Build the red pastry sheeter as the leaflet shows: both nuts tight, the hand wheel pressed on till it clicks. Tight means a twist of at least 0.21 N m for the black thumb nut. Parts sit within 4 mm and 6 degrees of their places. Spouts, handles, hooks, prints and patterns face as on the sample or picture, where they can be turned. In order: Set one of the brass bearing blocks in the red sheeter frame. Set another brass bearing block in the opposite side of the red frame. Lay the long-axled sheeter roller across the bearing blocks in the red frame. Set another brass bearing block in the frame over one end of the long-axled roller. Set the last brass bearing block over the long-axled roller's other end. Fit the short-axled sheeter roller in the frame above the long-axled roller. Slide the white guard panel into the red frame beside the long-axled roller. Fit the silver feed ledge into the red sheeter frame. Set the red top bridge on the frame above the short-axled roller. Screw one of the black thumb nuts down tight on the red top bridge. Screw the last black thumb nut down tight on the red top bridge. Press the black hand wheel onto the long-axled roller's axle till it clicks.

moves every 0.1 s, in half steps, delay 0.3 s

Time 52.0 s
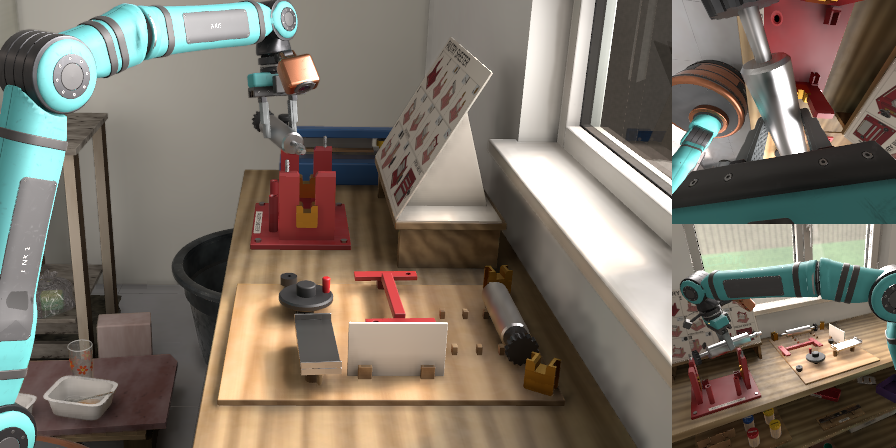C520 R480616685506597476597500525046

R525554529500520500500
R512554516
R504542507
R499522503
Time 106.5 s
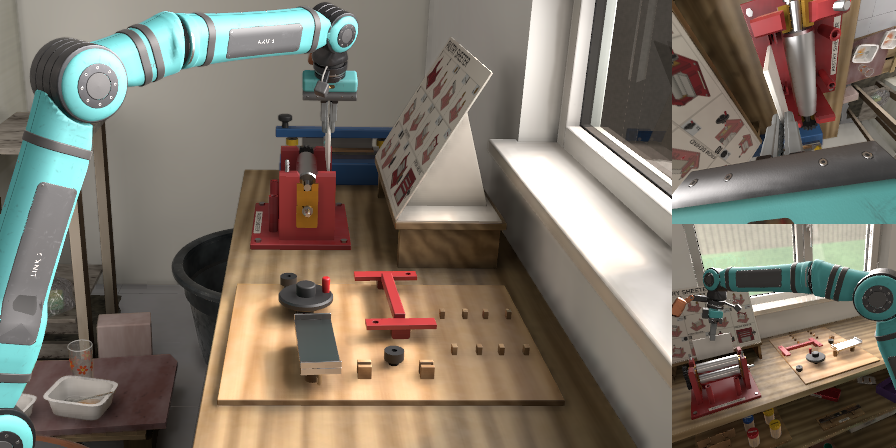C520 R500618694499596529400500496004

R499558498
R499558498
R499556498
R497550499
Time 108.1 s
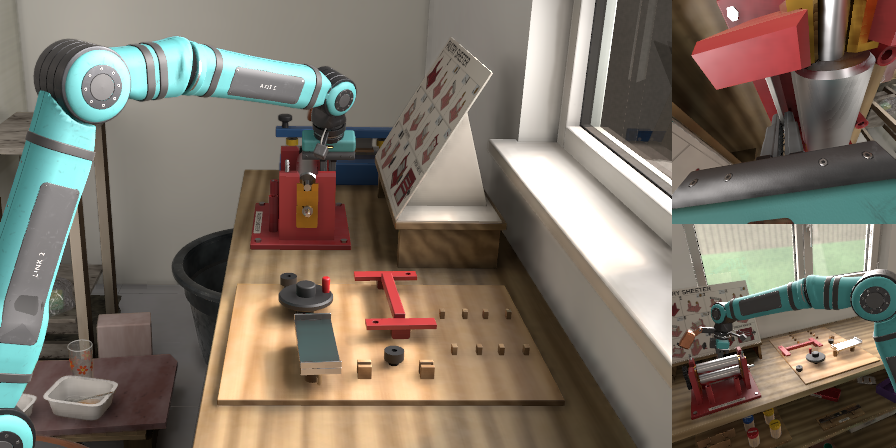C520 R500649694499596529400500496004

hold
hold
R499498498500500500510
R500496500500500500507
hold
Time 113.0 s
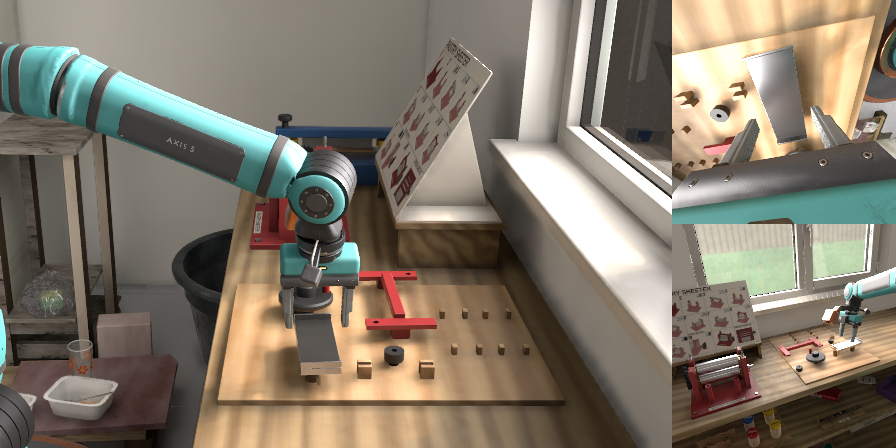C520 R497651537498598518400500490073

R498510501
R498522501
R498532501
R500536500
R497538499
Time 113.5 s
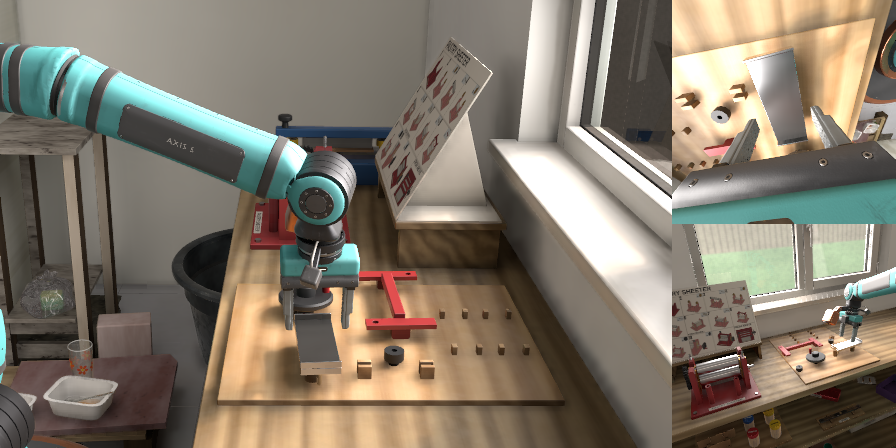C520 R497652537498598517400500490073

R497536499
R497528499
R498518501
hold
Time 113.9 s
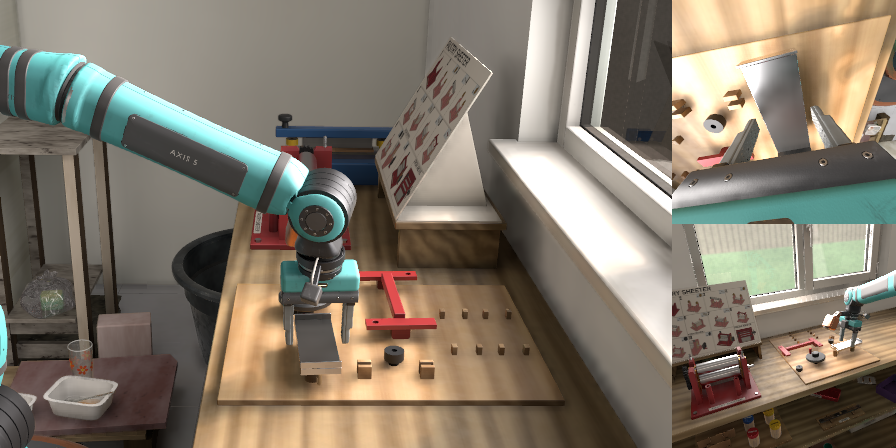C520 R497660537498598517400500490073

hold
R497500499
R497498499500498500460
R499498498500498500460
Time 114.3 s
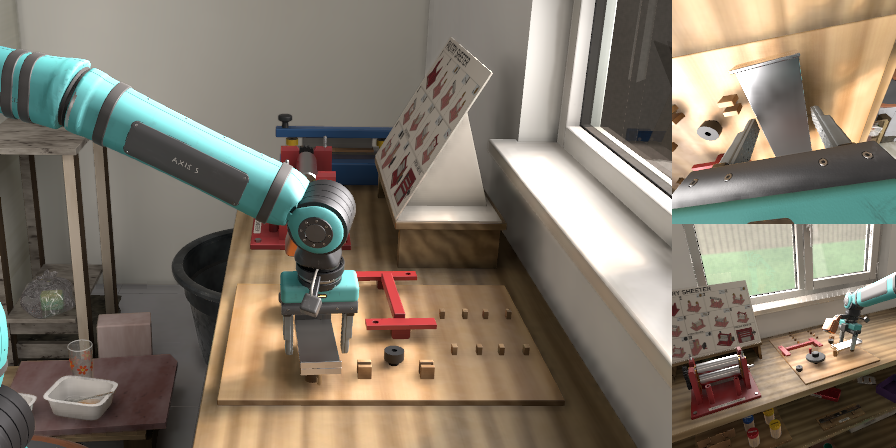C520 R497662537498598517400500490073

R499498498500500500460
R499498498500500500490
R498498501500500500490
R498498501500500500490
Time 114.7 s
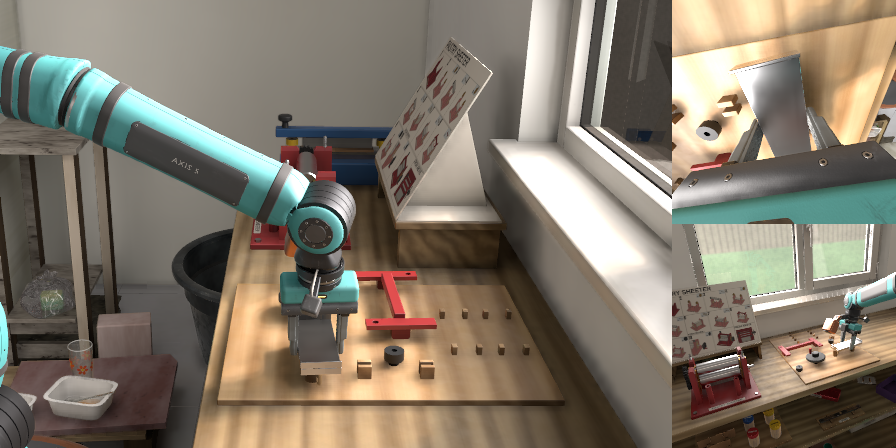C520 R497662537498598517401500490058

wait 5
R497478499
R497458499
R498434501
R496422505
R494422520
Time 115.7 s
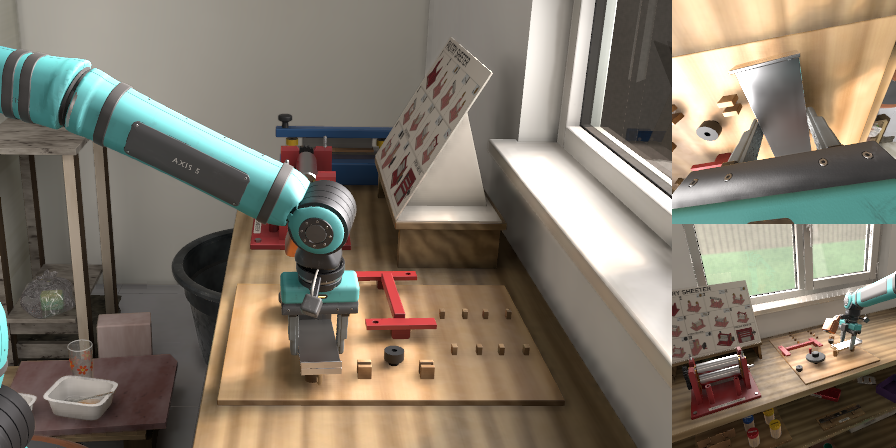C520 R497661537498598517401499490058

R490432541
R485444575
R481452603500502500500
R477456622
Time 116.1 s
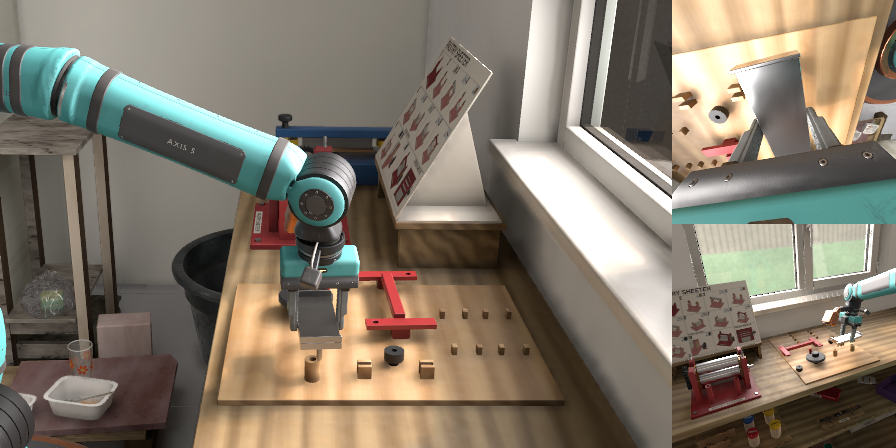C520 R497649539498598517401500490058

R474460629502502499500
R473460632
R473460632
R474460633
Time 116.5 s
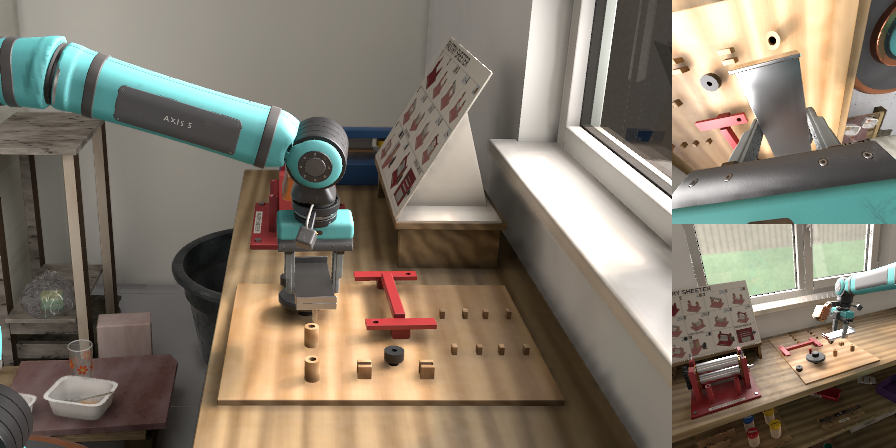C520 R494641556498599517400500491058

R474460633502502499500
R474460633
R473460632
R473460632
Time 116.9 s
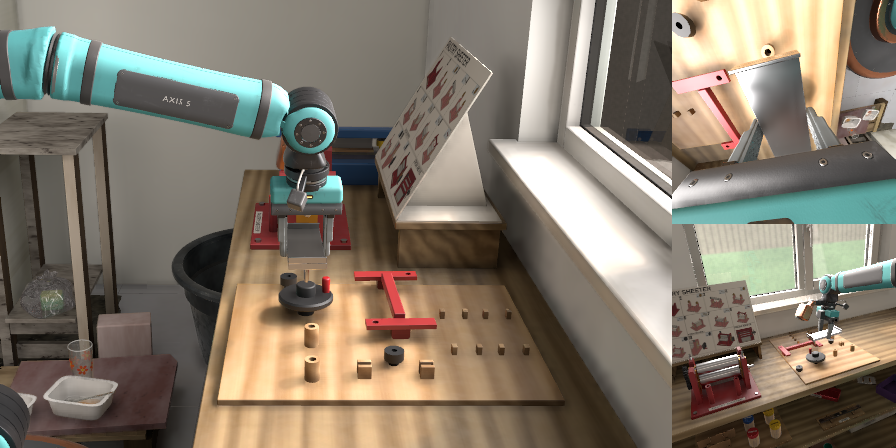C520 R490635578498599517400500491058

R473460632503502501500
R473460632
R473460632
R472460634
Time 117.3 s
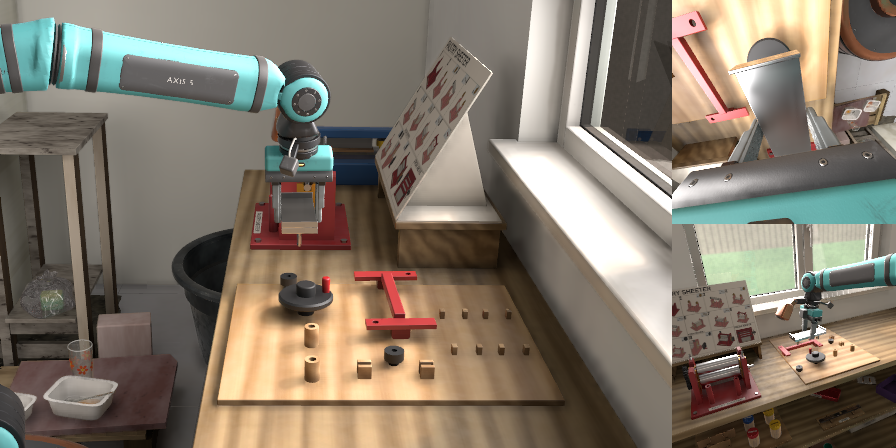C520 R486628603499599517400500492058

R472460634
R474458633503502501500
R474460633
R473460632
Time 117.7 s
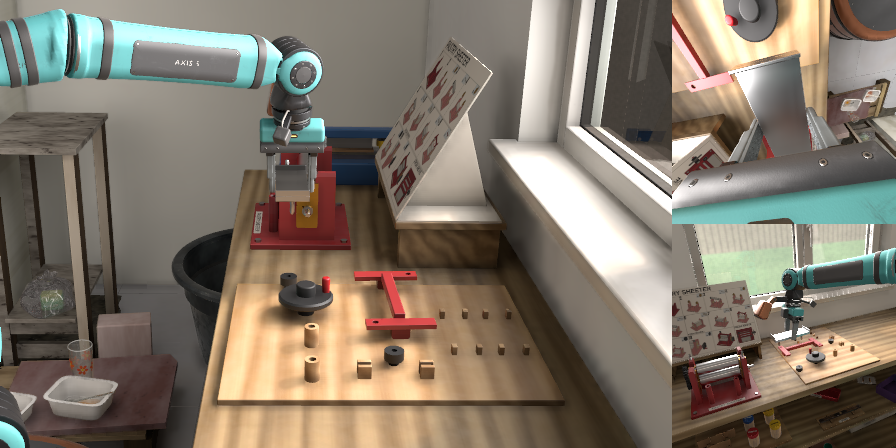C520 R483623623499599517400500493058

R473460632500502500500
R473460632
R474460633
R474464629
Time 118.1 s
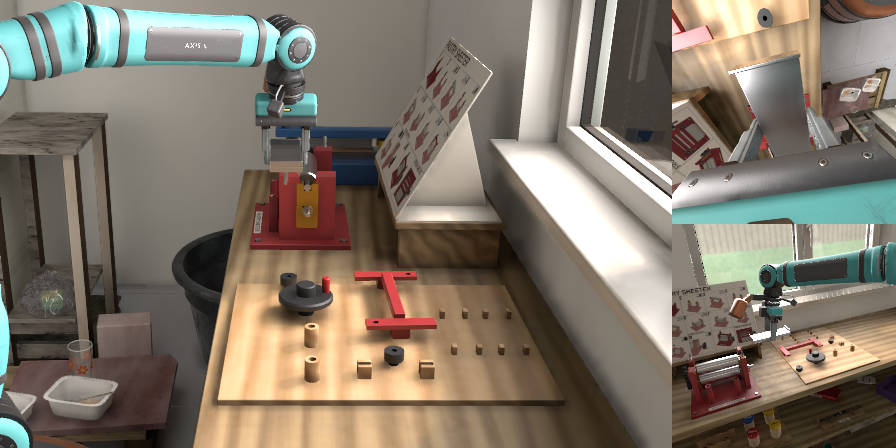C520 R479616648499599517400500494058

R475470623503502501500
R476484613
R478498602
R482518589
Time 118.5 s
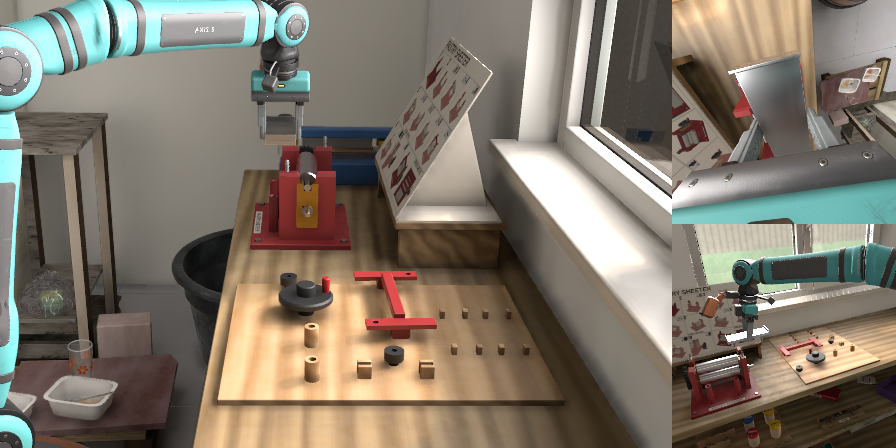C520 R475611667499599517400500495058

R485534575
R486554561
R489570547
R491582531
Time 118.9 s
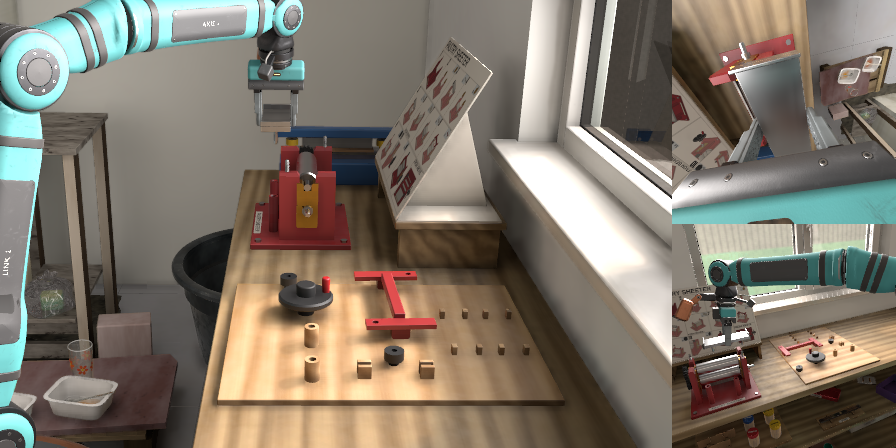C520 R473612685499598517400500495058

R494584518
R495572508
R497552502
R497528499
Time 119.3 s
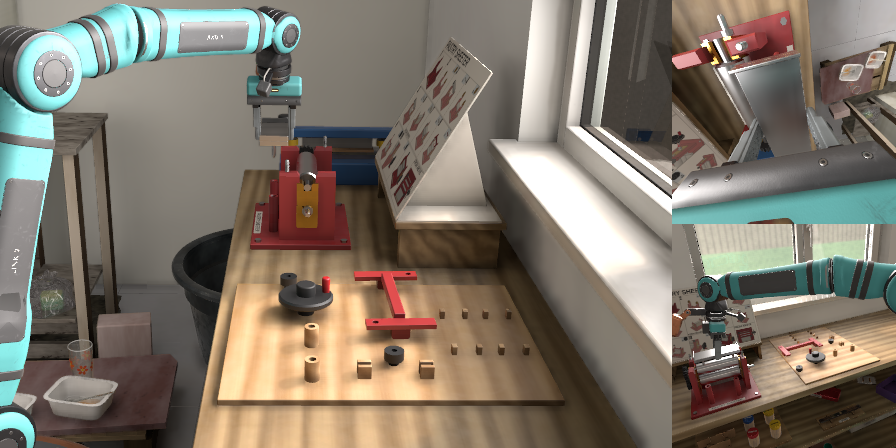C520 R471626693499598517400500495058

hold
hold
hold
R497508499
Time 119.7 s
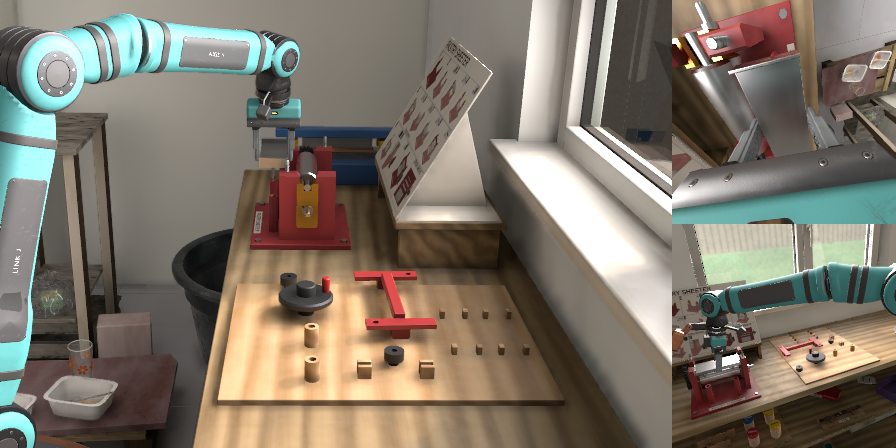C520 R471634693499598518400500495058

R496522498498500501500
R496534498
R496538498
R497532499
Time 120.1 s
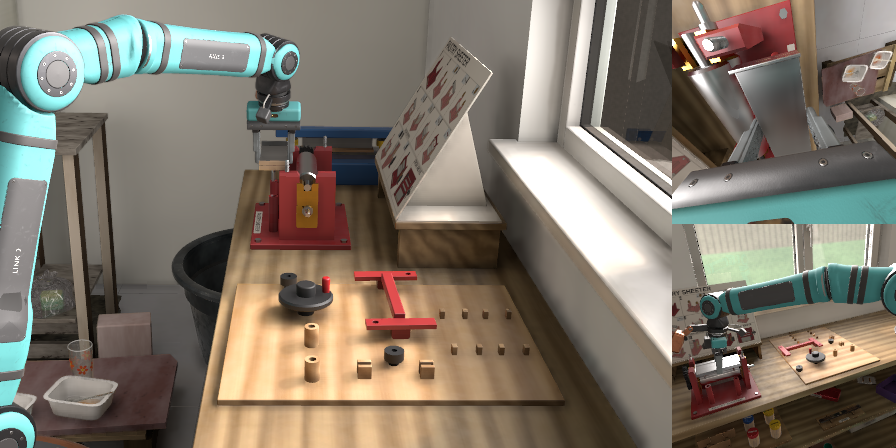C520 R471635693499598518400500495058

R497526499
R497522499
R498522497
R499526498
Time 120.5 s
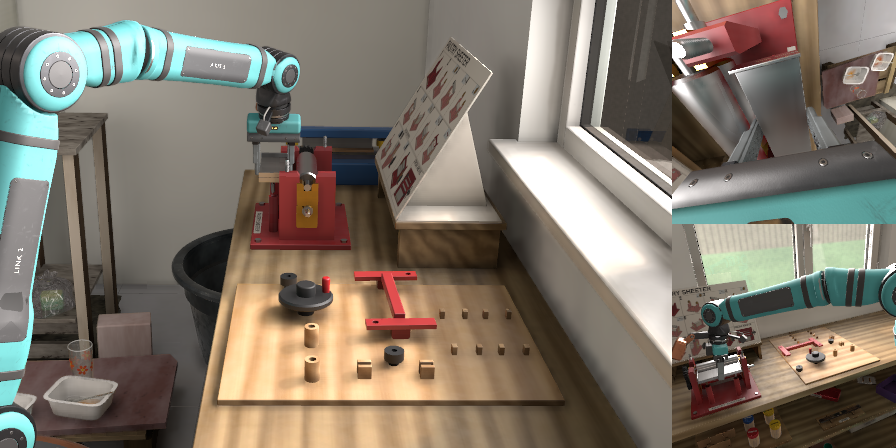C520 R471642693498599517400499496058

R497530499
R497528499
R497520499
hold
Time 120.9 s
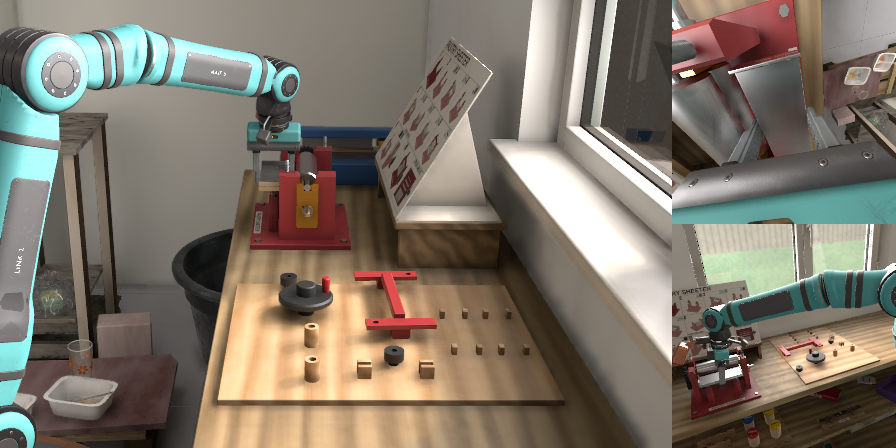C520 R471648693498599517400499496058

R497500499
hold
hold
R497498499500500500510
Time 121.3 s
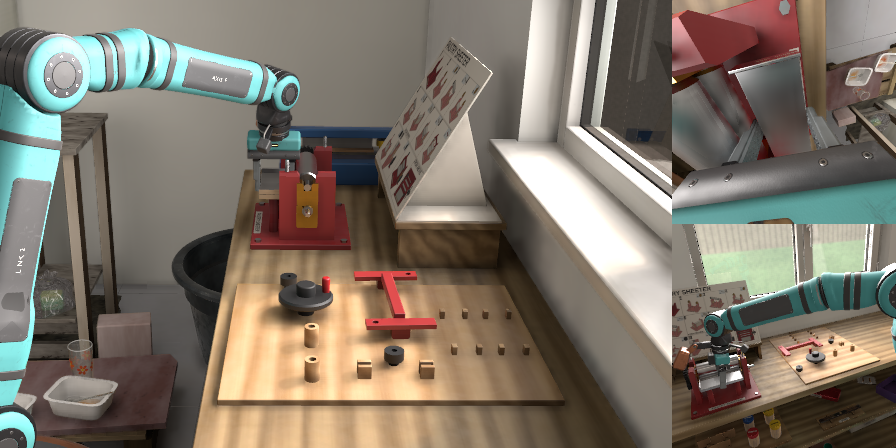C520 R471650693498599517400499496058

R497496499500500500506
hold
R499496498
hold
hold
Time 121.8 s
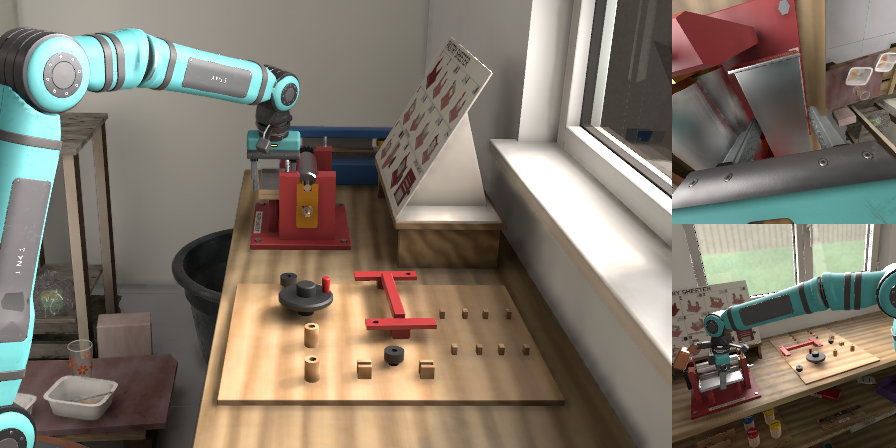C520 R471650693498599517400499496064

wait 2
R497478499
R497456499
R497424499
R496404498
R498392497
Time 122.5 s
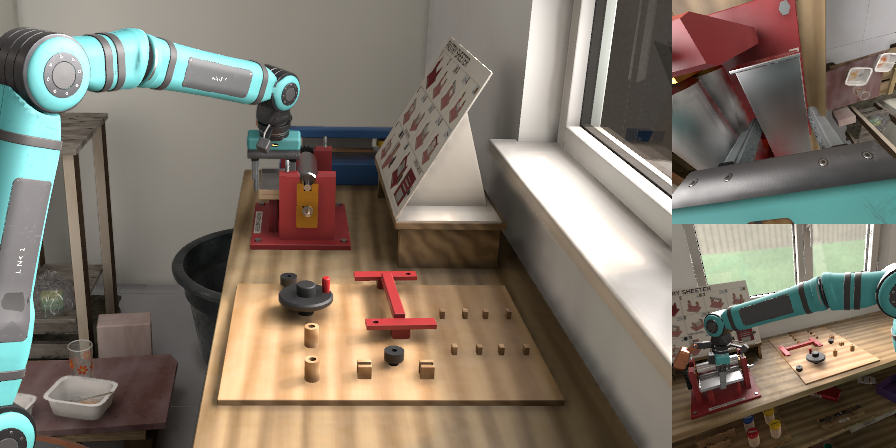C520 R471647693498599517400499496064

R500390496
R504400491
R507412481
R514428470
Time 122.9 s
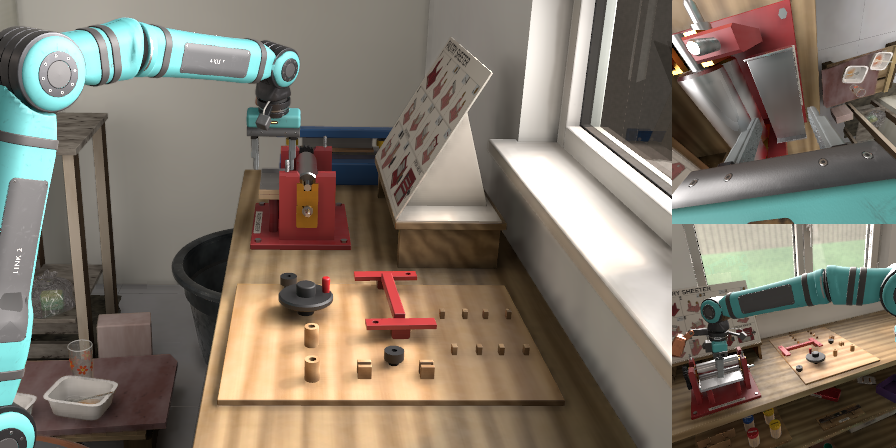C520 R471630693498599517400499496064

R520442457500500500475
R530462442
R538482425
R551504408502500499500
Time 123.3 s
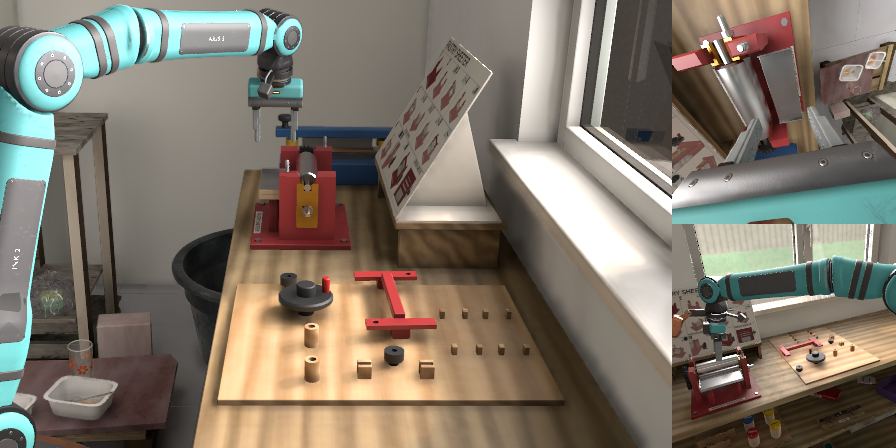C520 R473618689498599517400499496056

R557522394
R560532388502498499500
R561536385
R564538386
